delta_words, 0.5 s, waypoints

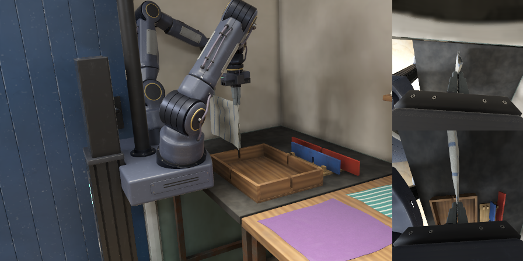R 143 282 1446, 0 100 0, 93 0 37, 2. L 53 281 1676, 0 100 0, 93 0 36, 2. Base. Camera 523, -2 26 97, 100 8 0

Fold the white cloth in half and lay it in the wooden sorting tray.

R right 9 up 40 near 82 tipaway 0 close 2 L right 8 up 40 near 82 tipaway 0 close 2 B500500500
